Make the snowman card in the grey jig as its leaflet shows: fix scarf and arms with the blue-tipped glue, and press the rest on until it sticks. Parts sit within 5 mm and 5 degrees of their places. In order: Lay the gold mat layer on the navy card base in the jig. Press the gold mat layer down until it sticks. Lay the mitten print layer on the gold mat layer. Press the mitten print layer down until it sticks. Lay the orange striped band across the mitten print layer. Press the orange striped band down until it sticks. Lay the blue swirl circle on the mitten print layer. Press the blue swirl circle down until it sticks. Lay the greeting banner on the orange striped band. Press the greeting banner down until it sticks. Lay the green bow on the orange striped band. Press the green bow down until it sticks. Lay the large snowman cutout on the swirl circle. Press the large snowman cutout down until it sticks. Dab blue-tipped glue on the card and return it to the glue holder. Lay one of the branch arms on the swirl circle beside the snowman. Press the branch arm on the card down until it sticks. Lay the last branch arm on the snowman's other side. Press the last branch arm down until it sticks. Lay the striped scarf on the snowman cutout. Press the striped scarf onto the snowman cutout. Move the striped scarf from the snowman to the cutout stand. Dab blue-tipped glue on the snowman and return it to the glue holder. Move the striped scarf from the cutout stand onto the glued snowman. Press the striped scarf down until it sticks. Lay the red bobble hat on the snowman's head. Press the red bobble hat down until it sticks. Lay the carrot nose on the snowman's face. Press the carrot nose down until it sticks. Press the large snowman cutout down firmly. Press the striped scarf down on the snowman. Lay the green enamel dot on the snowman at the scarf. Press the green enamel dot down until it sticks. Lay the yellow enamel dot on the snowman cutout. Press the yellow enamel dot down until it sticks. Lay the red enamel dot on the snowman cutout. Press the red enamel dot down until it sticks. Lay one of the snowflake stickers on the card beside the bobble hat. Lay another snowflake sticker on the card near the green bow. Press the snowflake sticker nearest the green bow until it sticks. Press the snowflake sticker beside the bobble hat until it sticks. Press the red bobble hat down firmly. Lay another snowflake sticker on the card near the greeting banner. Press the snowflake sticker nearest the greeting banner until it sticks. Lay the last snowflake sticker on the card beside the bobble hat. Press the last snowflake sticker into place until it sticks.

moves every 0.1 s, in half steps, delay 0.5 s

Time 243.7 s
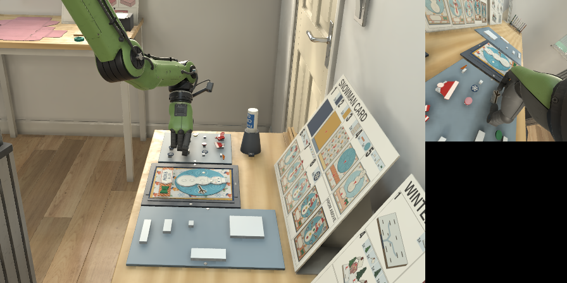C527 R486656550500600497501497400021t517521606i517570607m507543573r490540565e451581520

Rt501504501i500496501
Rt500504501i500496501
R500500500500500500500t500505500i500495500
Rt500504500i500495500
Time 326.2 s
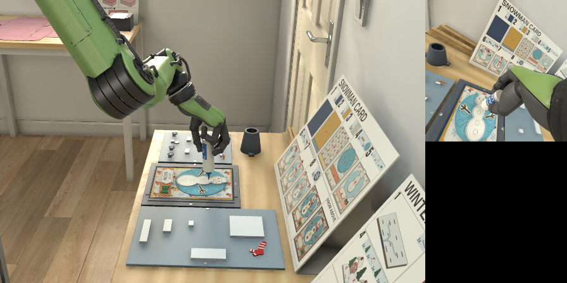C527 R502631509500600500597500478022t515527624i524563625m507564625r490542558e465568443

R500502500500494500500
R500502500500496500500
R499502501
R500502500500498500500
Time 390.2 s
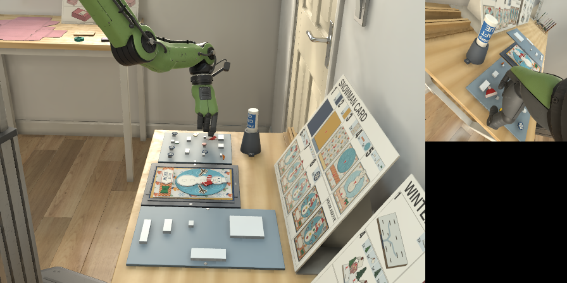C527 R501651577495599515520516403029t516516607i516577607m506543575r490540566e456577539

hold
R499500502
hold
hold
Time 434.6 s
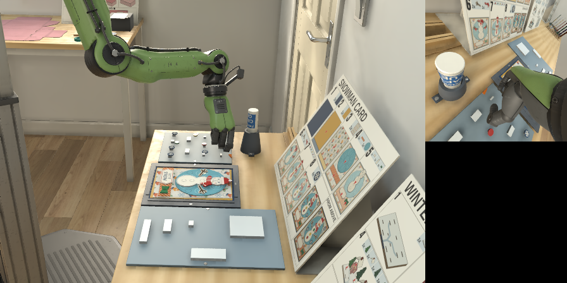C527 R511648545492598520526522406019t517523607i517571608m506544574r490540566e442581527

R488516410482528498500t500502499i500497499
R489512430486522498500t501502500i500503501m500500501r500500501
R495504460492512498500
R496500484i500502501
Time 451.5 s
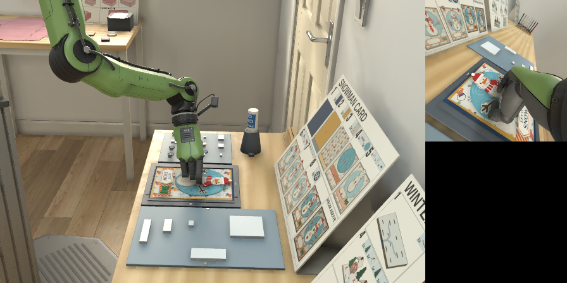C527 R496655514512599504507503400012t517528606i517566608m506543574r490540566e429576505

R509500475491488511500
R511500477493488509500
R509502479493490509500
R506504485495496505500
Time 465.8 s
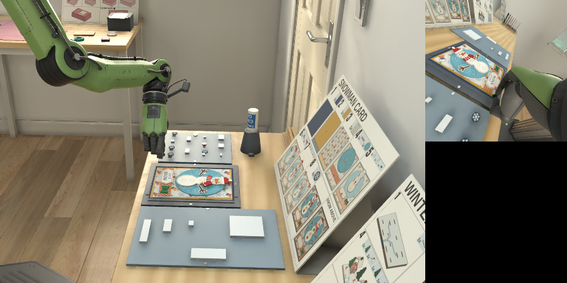C527 R473650530504600496502496400001t518535606i518557608m507544568r490541560e421580508

R550510456496472503500
R535512470497480501500
R519514485499490502500t500503499i500497499m500500499
R506514492501498503500
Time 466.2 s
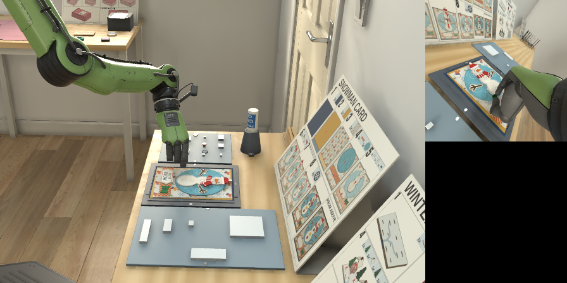C527 R486650519505600496528495404001t518535606i518557608m507544568r490541560e425575499

R500510500
hold
R500498500500500500500m500500501
R498498499
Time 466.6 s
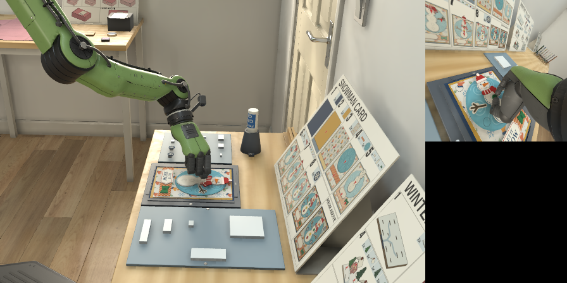C527 R497652510504600495548493412001t518535606i518557608m507544568r490542560e429572496

hold
hold
R501500498
hold
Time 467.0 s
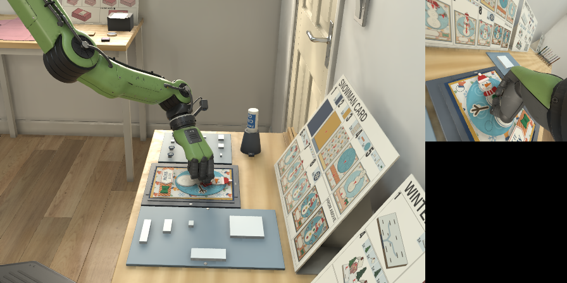C527 R498654509503600495549494413001t517535606i518557608m507544567r490541560e429572497

hold
R500498500
hold
Rt500502499i500498499
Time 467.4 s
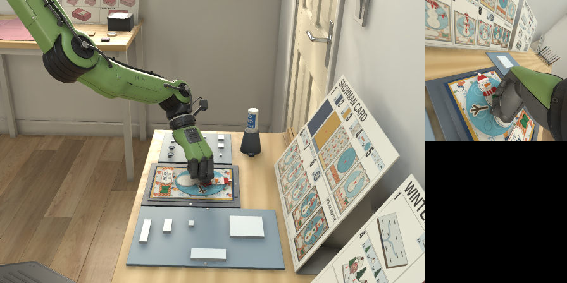C527 R498654509503600495549494413001t517535606i518557608m507544568r490542560e429572497

Rt500501500i500499500
Rt500499500i500501500
Rt500497500i500502500
Rt500496500i500504499
Ri499506499m500500502r500499502
Rm500500504r500499504
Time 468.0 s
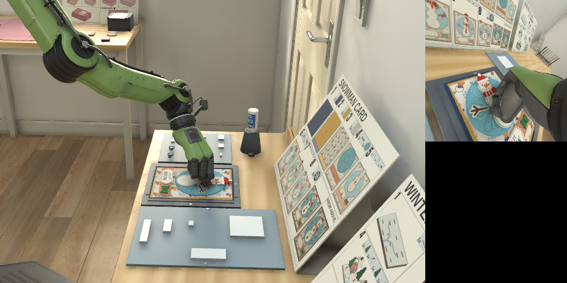C527 R498654508503600495549494413001t517535606i518557608m507544568r490542560e429572497

Rt500499500m500500505r500499504
Rr500500503
R497494501501498498500r500500502
R496488503502496496500m499500501
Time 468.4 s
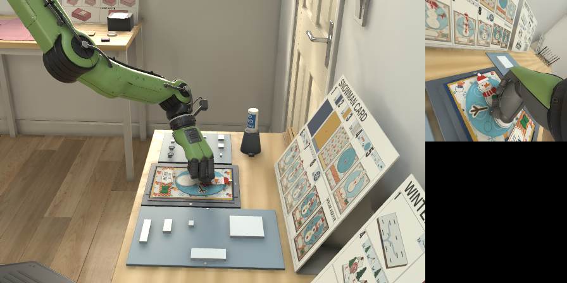C527 R498654508503600495549494413005t517532606i518560608m507544568r490541560e429572497

R496486505503492495500i500499500
R495488506505490494500
R491492509508488493500
R490494511508488493500
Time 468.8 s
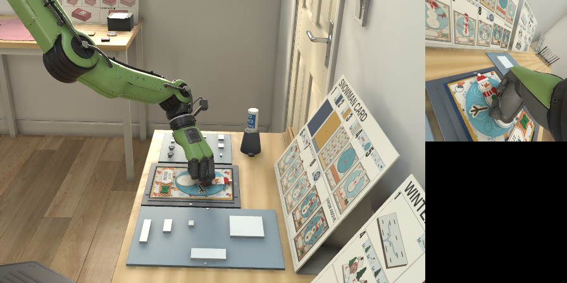C527 R498654509503600495549494413008t517531606i518564608m507544573r490540565e429572497

R491494509508486493500
R491494509507488495500
R493496505504492497500
hold
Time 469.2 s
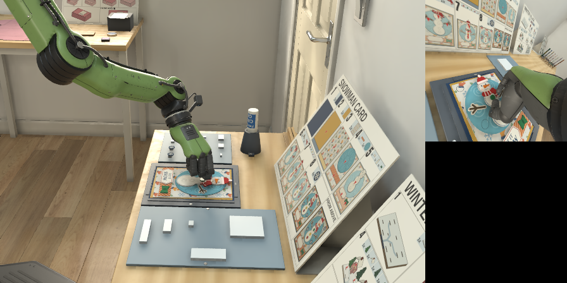C527 R497652510508600497554494416008t517531606i518564608m506543574r490540566e428572492

hold
hold
R505512503501504503500
R509524504500506504500
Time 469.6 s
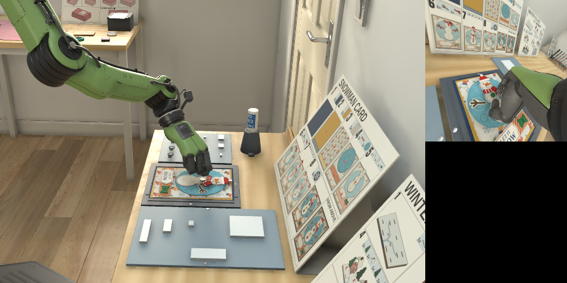C527 R495650512512599504560496420008t517531606i518563608m506543574r490540566e425570486

R509524504499506506500
R505520504500504504500
R502514501501504503500
R498512499i500500501
hold
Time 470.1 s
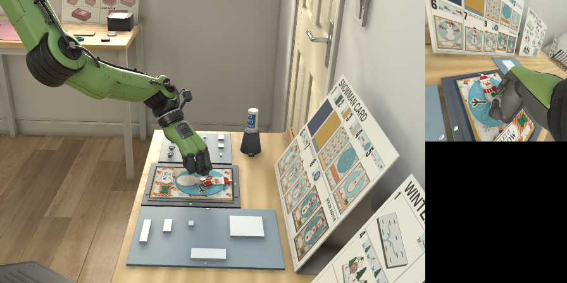C527 R496651512511599504560496420008t517531606i518564608m506543574r490540566e425571486

hold
Ri499501503
hold
Ri499501504
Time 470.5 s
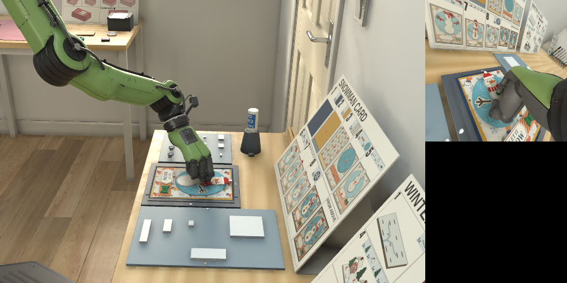C527 R497655512508600503558498418008t517531606i518563606m506543574r490540566e426572492

Ri499502504
hold
hold
Ri499502504
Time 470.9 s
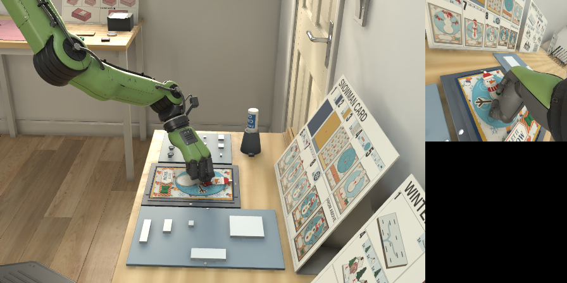C527 R497655512508600504557498418007t517531606i518563606m506543574r490540566e426572492

hold
Ri499503504
hold
R497508501
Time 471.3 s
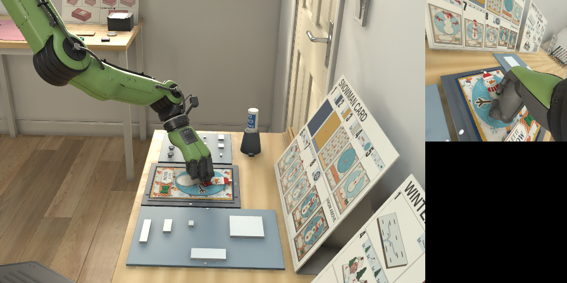C527 R497655512509600504557498418007t517531606i518563607m506543574r490540566e426572492

R497492507500492500500i499503504
R496474518501484498500
R496472536502474501500
R494482553499466506500i500498498
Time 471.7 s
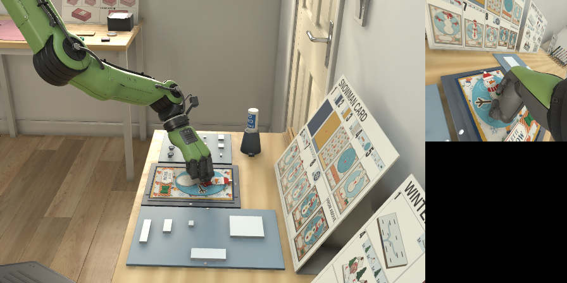C527 R497655512509600504557498418007t517531606i518563607m506543574r490540566e426572492

R492490563497462510500i501498497
R494492568497462510500i501498497
R495494566497462510500
R494494564498462508500
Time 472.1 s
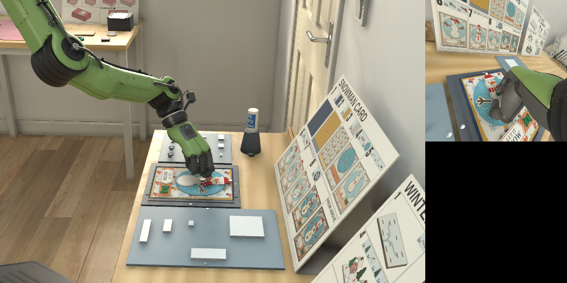C527 R497651515509599504563497423009t517531606i517566611m506544574r490540566e426572489

R492492563499462506500
R492492563497462505500
R494496564498460504500
R494500564499460502500
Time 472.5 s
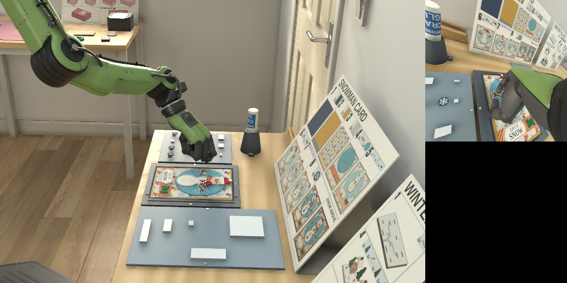C527 R495649527501600504581501442008t517530606i518564608m506544574r490540566e425572490

R491504560500460500500
R494504559501462498500
R492508558501462498500
R492508558502462496500
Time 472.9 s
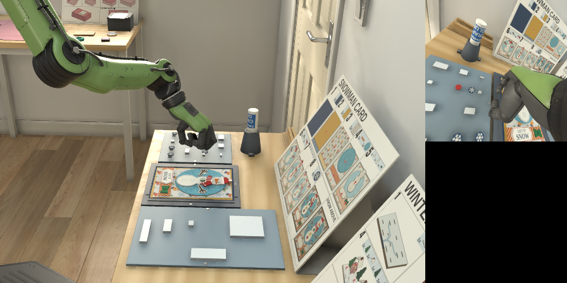C527 R494647540496600502594504466008t517530606i518564608m506544574r490540566e425574494

R492508558503462495500
R492508558502462492500
R492506558503462490500
R492506558503462490500
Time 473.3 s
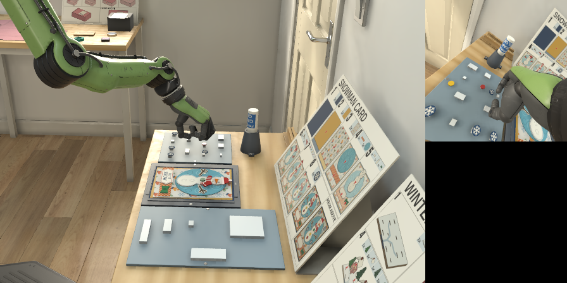C527 R492648552495600500600505494008t517530606i518564608m506544574r490540566e423576499

R493506550501468489500
R493504541500474491500
R496502522501486494500
hold
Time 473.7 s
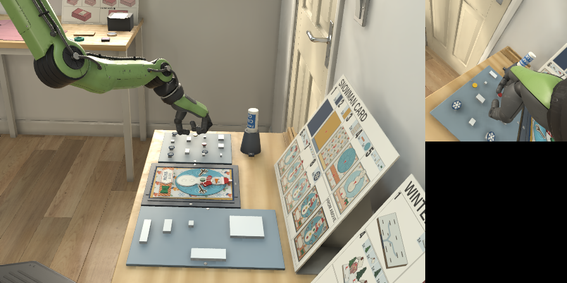C527 R491650564499600500598501521008t517530606i518564608m506544574r490540566e422579504

hold
R500500500
R499500502500500500500
hold
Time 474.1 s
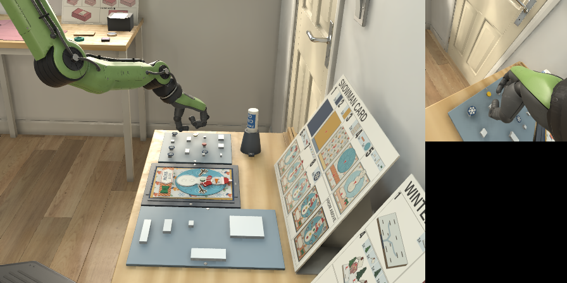C527 R490651574506600501591494542008t517530606i518564608m506544574r490540566e420580509

hold
hold
R507510508
R513522515502500501500
R512528517
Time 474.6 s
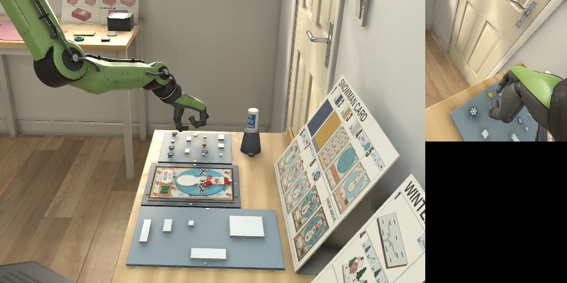C527 R490651574506600502590494542008t517530606i518564608m506544574r490540566e419581509

R508526511
R505518504
R502512501500500500500
hold
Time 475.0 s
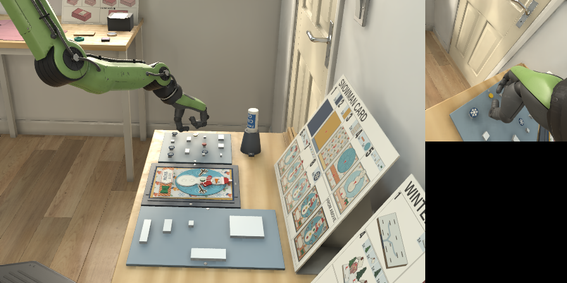C527 R491652575506600502590494542008t517530606i518564608m506544574r490540566e420581510

R500502500
hold
hold
Rt500504500i500495500
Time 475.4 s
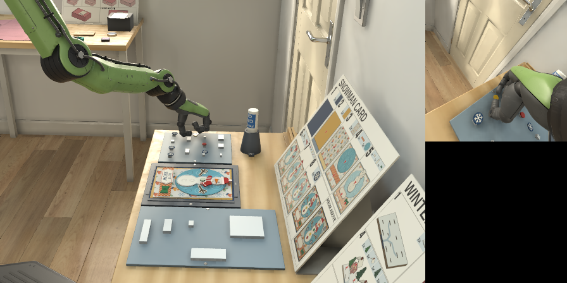C527 R492657578505600503590494542008t517530606i518564608m506544574r490540566e421581516

hold
Rt500504500i500495500
Ri501495500
Rt500502500i501495500
Rt500498500i500499499
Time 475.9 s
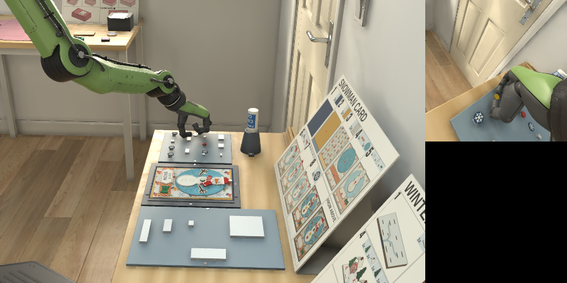C527 R492657577505600503590494542008t517530606i518563608m506544574r490540566e421580517

Rt500500498i500497497m500500499r500500499
Rt500501498m500500497r500500497
R500498500i501496498
R500492500m500500497r500500497
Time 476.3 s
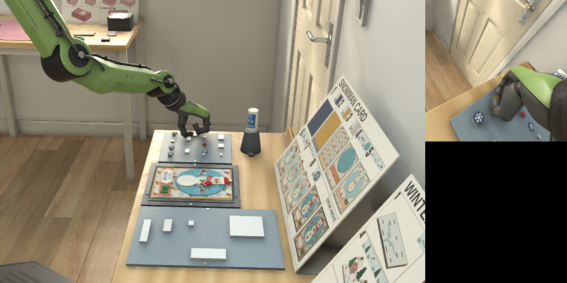C527 R492657577505600503590494542001t517534607i518558609m506543574r490540566e421580517

R500486500i500497499m500500497r500501497
R500482500
R500478500t500501499
R497474501498502499500
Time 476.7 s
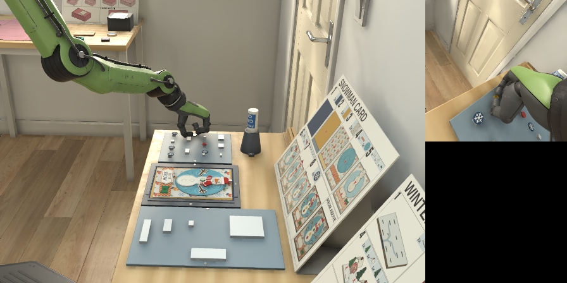C527 R492657577505600503590494542002t517534606i518557607m506544572r490540564e421580517

R497478501
R500488500
R500498500
hold
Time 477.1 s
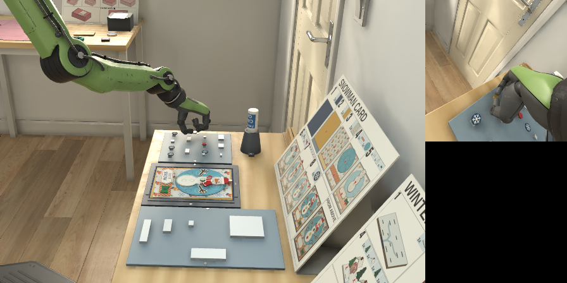C527 R493654577506600502590494542001t518534606i518557608m506544568r490541560e421580516

hold
R501498485498508504500
R500496467498518508500
R501494452497528510500
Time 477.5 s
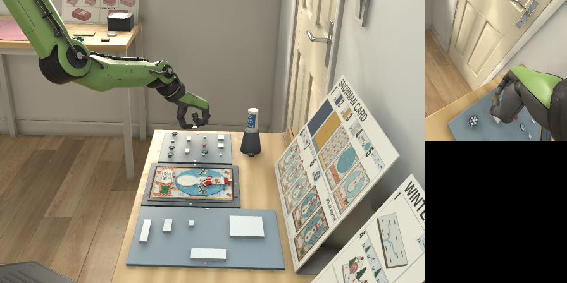C527 R492651577506600502591494542001t518534606i518557608m506544568r490541560e421580514

R502494445497534512500
R501492443497536512500
R501492443496536509500
R501492443496536509500
R501492443495538506500
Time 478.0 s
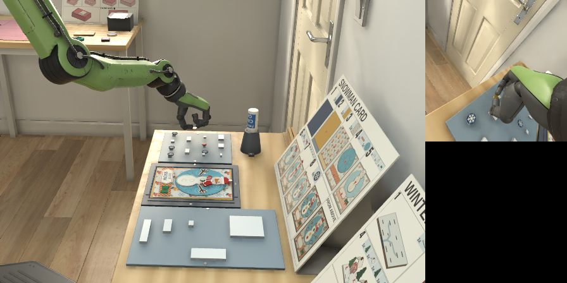C527 R492651574503600501593497536001t518534606i518557608m506544568r490541560e421580512

R499494442495538506500
R499494442494538504500
R499494442495538502500
R499494442496538500500
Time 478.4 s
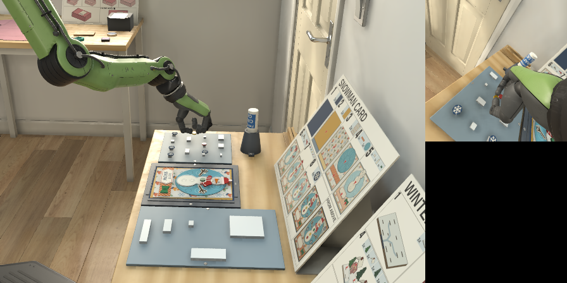C527 R492649563496600499599504512001t518534606i518557608m506544568r490541560e423579506

R500496440496538498500
R501502438496536498500
R499506437497536496500
R500508436498538495500
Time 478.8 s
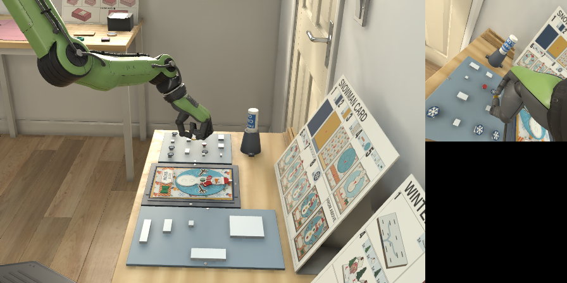C527 R492648551491600497598508485001t518534606i518557608m506544568r490541560e424577502

R500508436497538492500
R500508436497538492500
R500506436497536492500
R499506437496536489500
